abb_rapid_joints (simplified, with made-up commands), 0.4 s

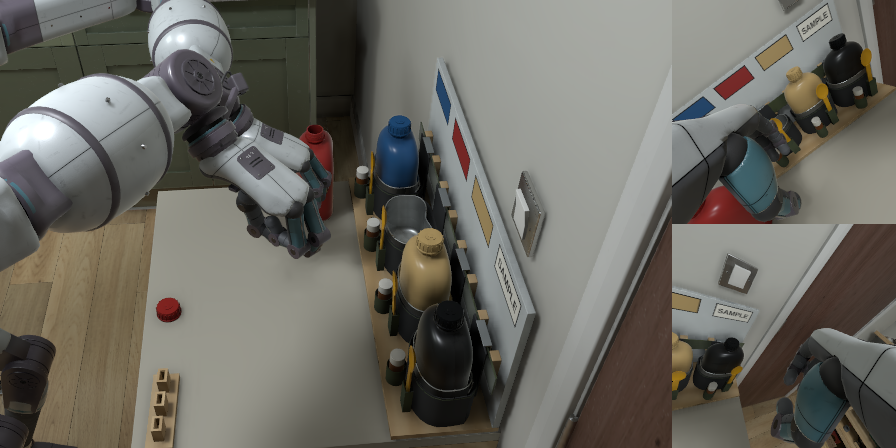R joints 153 39 -112 115 -110 92 -75, 733 -155 365, 12 -9 -99, 82 -55 15, 11, tips 24 36 133, 26 80 136, 9 54 93. L joints 114 51 -87 124 45 -79 77, 709 128 186, 10 -1 -99, -99 -1 -10, 57, tips 21 -19 153, 33 -97 155, 9 -97 155. Torso joints 416. Base. Camera 816 -847 1102, -2 71 -70, 100 4 1
T_ROB_R: MoveAbsJ [153.4,38.7,-112.3,114.6,-109.5,92.1,-74.5], v10, fine, tool0;
T_ROB_R: g_MoveTo 10.5;
T_ROB_R: Set_thumb [23.8,36.3,133.1];
T_ROB_R: Set_index [26.3,80.0,135.7];
T_ROB_R: Set_middle [8.9,54.4,92.9];
T_ROB_L: MoveAbsJ [113.7,50.8,-86.8,123.6,45.4,-79.3,77.0], v10, fine, tool0;
T_ROB_L: g_MoveTo 57.4;
T_ROB_L: Set_thumb [21.2,-19.2,153.0];
T_ROB_L: Set_index [33.4,-97.1,154.6];
T_ROB_L: Set_middle [9.4,-96.8,154.6];
Set_torso [415.9];
Set_base [0.0,0.0,0.0];

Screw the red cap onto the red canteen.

T_ROB_R: MoveAbsJ [153.5,38.7,-112.3,114.6,-109.5,92.1,-74.5], v10, fine, tool0;
T_ROB_R: g_MoveTo 11.0;
T_ROB_R: Set_thumb [23.8,36.4,133.0];
T_ROB_R: Set_index [26.3,80.1,135.6];
T_ROB_R: Set_middle [8.9,54.4,93.1];
T_ROB_L: MoveAbsJ [112.9,41.5,-87.9,132.6,46.7,-103.1,102.8], v300, fine, tool0;
T_ROB_L: g_MoveTo 57.7;
T_ROB_L: Set_thumb [21.3,-18.9,153.0];
T_ROB_L: Set_index [33.3,-97.3,154.6];
T_ROB_L: Set_middle [9.4,-96.9,154.6];
Set_torso [415.0];
